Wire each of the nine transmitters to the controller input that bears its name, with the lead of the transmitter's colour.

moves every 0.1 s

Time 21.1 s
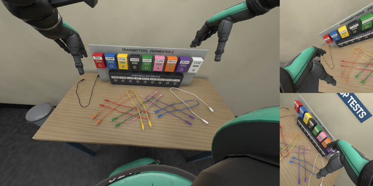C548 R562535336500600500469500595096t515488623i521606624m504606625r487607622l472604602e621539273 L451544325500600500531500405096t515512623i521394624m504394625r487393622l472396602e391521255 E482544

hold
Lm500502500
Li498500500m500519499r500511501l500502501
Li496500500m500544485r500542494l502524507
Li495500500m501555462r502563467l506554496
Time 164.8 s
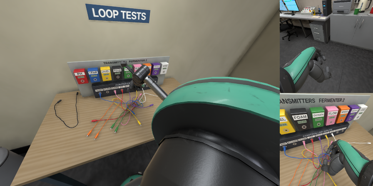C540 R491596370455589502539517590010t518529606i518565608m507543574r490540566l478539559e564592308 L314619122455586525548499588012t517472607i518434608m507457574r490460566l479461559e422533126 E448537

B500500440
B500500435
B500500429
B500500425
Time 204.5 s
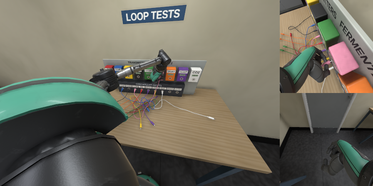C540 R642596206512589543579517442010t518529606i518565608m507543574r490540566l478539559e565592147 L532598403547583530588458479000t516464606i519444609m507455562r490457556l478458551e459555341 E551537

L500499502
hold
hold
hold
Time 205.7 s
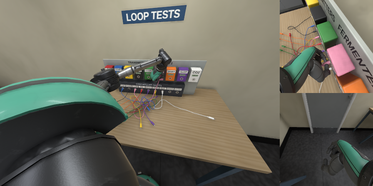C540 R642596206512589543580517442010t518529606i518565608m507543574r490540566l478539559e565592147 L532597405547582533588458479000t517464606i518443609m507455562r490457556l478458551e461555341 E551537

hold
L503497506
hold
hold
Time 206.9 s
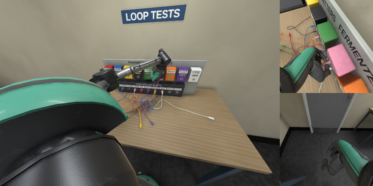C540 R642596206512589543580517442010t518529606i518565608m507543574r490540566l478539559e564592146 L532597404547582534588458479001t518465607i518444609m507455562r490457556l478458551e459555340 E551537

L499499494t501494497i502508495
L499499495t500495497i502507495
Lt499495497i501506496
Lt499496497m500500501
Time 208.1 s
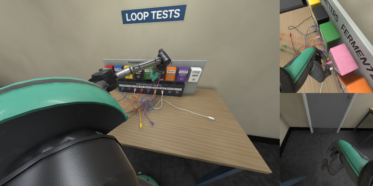C540 R642596206512589543579517442010t518529606i518565608m507543574r490540566l478539559e565592146 L531597403547582534588458479003t519467607i518443609m507455563r490457556l478458551e458555341 E551537

Lt500503500i500497500
Lt500504500i500497500
Lt499505500i499493499m500501504r500500503l501501503
Lt499502500m500502507r500501504
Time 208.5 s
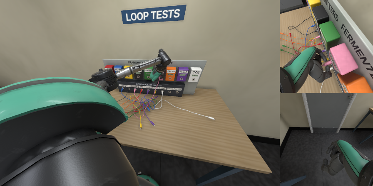C540 R642596206512589543579517442010t518529606i518565608m507543574r490540566l478539559e564592146 L531597403547582534588458479010t518472607i518437608m507456566r490458558l478459553e458555341 E551537

Li499496499m500502508r500503504l501502506
Li500499500m500500506r500502505
L497495496m500500504r500501505l500500503
L492487490l500500502
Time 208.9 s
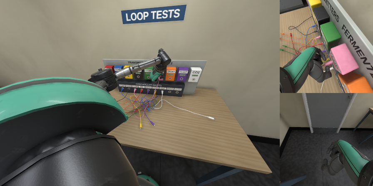C540 R642596206512589543579517442010t518529606i518565608m507543574r490540566l478539559e564592146 L531596402547582534588458479010t518471607i517435608m507457573r490460563l479461557e457554341 E551537

L487482486500503498500l500500502
L484481484499510496500r500500502
L484483484498515494500t500501500i500499500
L485487486498517493500
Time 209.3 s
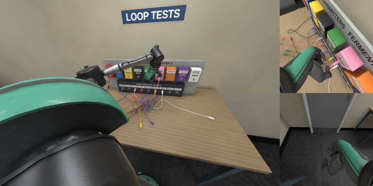C540 R642596206512589543580517442010t518529606i518565608m507543574r490540566l478539559e565592146 L525588395557579525581452467011t518472607i518434608m507457574r490460566l479461559e445550339 E551537

L487491489497518492500
L489493490497519493500
L490494491497519493500
L490496491496519494500
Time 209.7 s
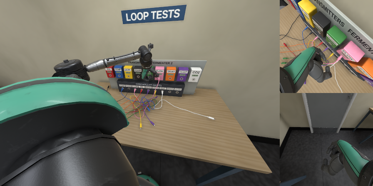C540 R642596206512589543580517442010t518529606i518565608m507543574r490540566l478539559e564592146 L521586390568573505565443449012t518472607i518434608m507457574r490460566l479461559e431541334 E551537

L490497492496519494500
L491498493496519495500
L491499493497519496500
L492501493497519497500
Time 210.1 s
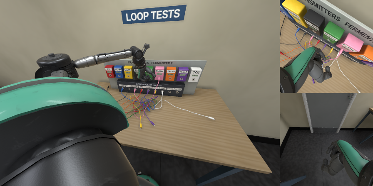C540 R642596206512589543580517442010t518529606i518565608m507543574r490540566l478539559e564592146 L517585385571568482545436437012t518472607i518434608m507457574r490460566l479461559e424534330 E551537

L493502493497519497500
L494502493498519498500
L493503493499520499500
L494504493499520499500
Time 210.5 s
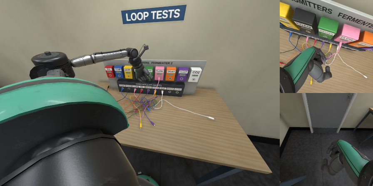C540 R642596206512589543579517442010t518529606i518565608m507543574r490540566l478539559e564592146 L514586382564565460524433430012t518472607i518434608m507457574r490460566l479461559e422531329 E551537

L495505493500520499500
L496506493501520500500
L496507493502520500500
L496507494503519500500
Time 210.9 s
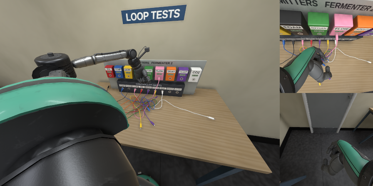C540 R642596206512589543579517442010t518529606i518565608m507543574r490540566l478539559e564592146 L512589378551566444503434425012t518472607i518434608m507457574r490460566l479461559e423533330 E551537

L496507493505519499500
L496508493506519499500
L497508493506518499500
L498509494507518498500
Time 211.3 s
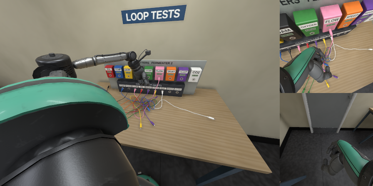C540 R642596206512589543580517442010t518529606i518565608m507543574r490540566l478539559e565592146 L510592375536570438481440422012t518472607i518434608m507457574r490460566l479461559e423533330 E551537

L498510494508518497500
L497510494508518497500
L497510494508517496500
L498511494509516496500
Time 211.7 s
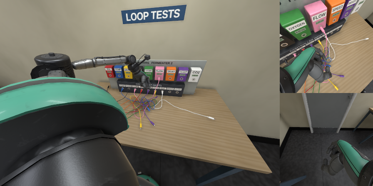C540 R642596206512589543579517442010t518529606i518565608m507543574r490540566l478539559e564592146 L508597373525575438461450423012t518472607i518434608m507457574r490460566l479461559e423533329 E551537

L498512494509516495500
L498513494509516494500
L498513495509516493500
L498514495509516492500
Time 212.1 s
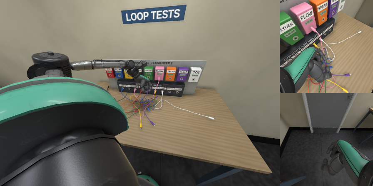C540 R642596206512589543579517442010t518529606i518565608m507543574r490540566l478539559e564592146 L507603370517581444437466430012t518472607i518434608m507457574r490460566l479461559e422531328 E551537

L498515495509515491500
L498516495508515491500
L499517495507515490500
L499519496507515489500
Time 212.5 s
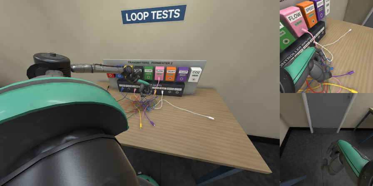C540 R642596206512589543580517442010t518529606i518565608m507543574r490540566l478539559e565592146 L507610368517585450419483444012t518472607i518434608m507457574r490460566l479461559e421532328 E551537

L499521496507515489500
L499524496507515489500
L499528496505512491500
L499533497503507495500
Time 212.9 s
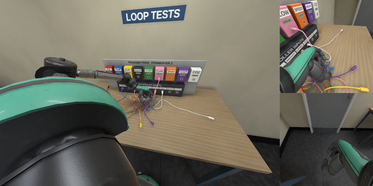C540 R642596206512589543580517442010t518529606i518565608m507543574r490540566l478539559e565592146 L506621367520586453409499459012t518472607i518434608m507457574r490460566l479461559e423537330 E551537

L500533498
L501527499
L500517500
L500507499
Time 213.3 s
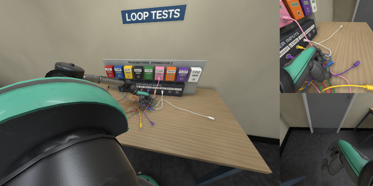C540 R642596206512589543579517442010t518529606i518565608m507543574r490540566l478539559e564592146 L506631367520586453408499460012t518472607i518434608m507457574r490460566l479461559e427543332 E551537

L500501499
hold
hold
Ll501501501
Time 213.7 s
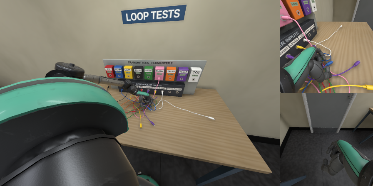C540 R642596206512589543579517442010t518529606i518565608m507543574r490540566l478539559e564592146 L506631366520586453408499460012t518472607i518434608m507457574r490460566l479461559e427543332 E551537

hold
hold
L502500499500496500500t500498499i500502499r500500499l500500499
L503501497501492501500t500496498i501504498m500500498r500500497l500500498
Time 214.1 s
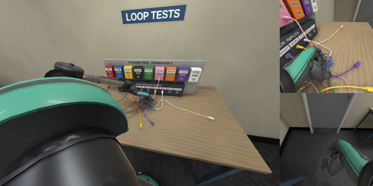C540 R642596206512589543579517442010t518529606i518565608m507543574r490540566l478539559e564592146 L507631366521586454410499457010t518471606i518435608m507457574r491460566l479461560e427542332 E551537

L504502496502491501500t500498499i500501499m500499500r500500499l500499499
L504504495502491501500i500500501r500500501
L504505496502490501500t500501501m500500502l500500501
L505507496502491501500
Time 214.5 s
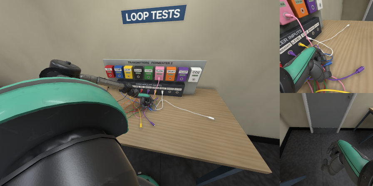C540 R642596206512589543579517442010t518529606i518565608m507543574r490540566l478539559e565592146 L509633365526588460417499445009t518470606i518436608m507457574r491460566l479461559e425540330 E551537

L503509497501494501500l500500501
L501512499
L500513500
L500512500
